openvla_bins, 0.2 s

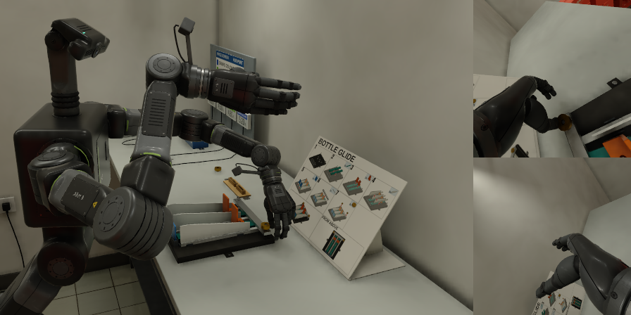R 76 -152 916, 75 -11 65, 64 35 -68, 96, tips 15 -12 123, 21 106 124, 4 106 125, -13 107 122, -28 104 102. L 111 215 1328, -1 94 35, -37 -33 87, 46, tips 7 -16 123, 24 -78 126, 7 -77 125, -10 -40 66, -22 -39 59. Base. Camera 721, 2 -94 -35

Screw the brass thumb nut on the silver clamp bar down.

128 128 127 128 128 128 255 128 128 128 128 128 128 128 128 128 128 128 128 128 128 128 123 128 127 127 120 126 106 130 126 127 128 128 128 128 128 128 128 128 128 128 128 128 128 128 128
